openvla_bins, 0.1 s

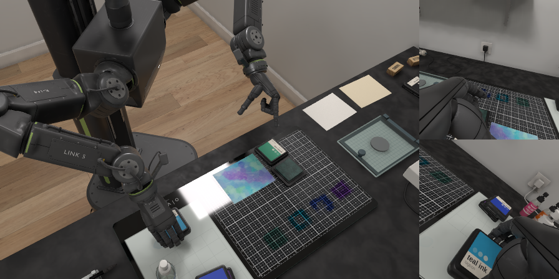R -94 206 863, 10 55 83, 56 66 -50, 70, tips 13 -1 105, 18 81 105, 3 81 105, -10 81 102, -23 78 90. L 127 -57 929, -32 94 11, -90 -34 26, 61, tips 13 11 103, 13 -89 104, 5 -37 63, -8 -34 56, -18 -33 50. Camera 863, 0 -62 -79

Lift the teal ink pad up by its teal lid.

140 117 129 135 127 117 173 128 128 128 128 128 128 128 128 128 128 128 128 128 128 128 127 132 125 128 128 128 192 128 128 128 128 128 128 128 128 128 128 128 128 128 128 128
